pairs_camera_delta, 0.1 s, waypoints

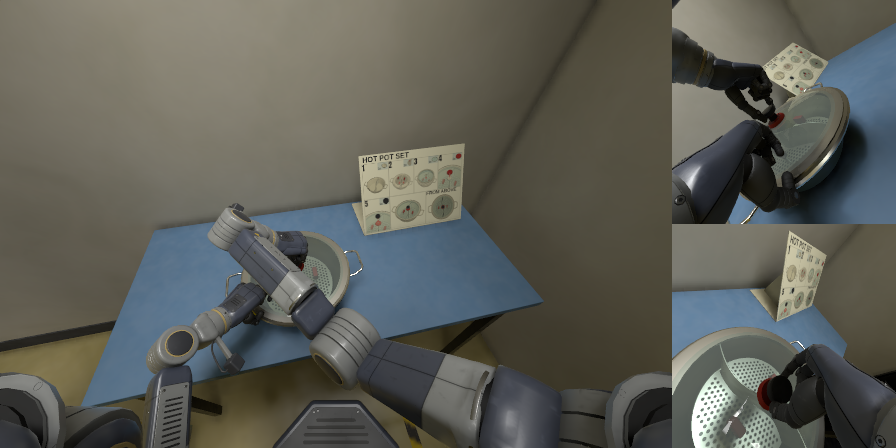R -120 98 667, -1 68 73, 84 -39 38, 22, tips 14 21 125, 15 72 125, 7 44 63, -10 42 56, -22 41 52. L -184 218 632, 19 40 90, -48 84 -27, 15, tips 18 -24 105, 18 -64 108, 6 -43 74, -10 -40 66, -22 -39 59. Base. Head 0 47. Camera 1490, 0 -68 -73

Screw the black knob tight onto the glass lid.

R: position x=+0 y=+1 z=+1 rotation rx=-0.4 ry=-12.4 rz=-13.6 grip=+6 thumb thumb_x=+0 thumb_y=-4 thumb_z=+0 index index_x=+0 index_y=+5 index_z=+0 middle middle_x=+0 middle_y=+0 middle_z=+0 ring ring_x=+1 ring_y=-1 ring_z=+0 little little_x=+1 little_y=-1 little_z=+1 | L: position x=+0 y=+3 z=+2 rotation rx=-0.6 ry=-0.2 rz=-0.4 grip=+5 thumb thumb_x=+1 thumb_y=+4 thumb_z=+1 index index_x=+0 index_y=+0 index_z=+0 middle middle_x=+0 middle_y=+0 middle_z=+0 ring ring_x=+0 ring_y=+0 ring_z=+0 little little_x=+0 little_y=+0 little_z=+0 | head pan=-0.4 tilt=-0.4
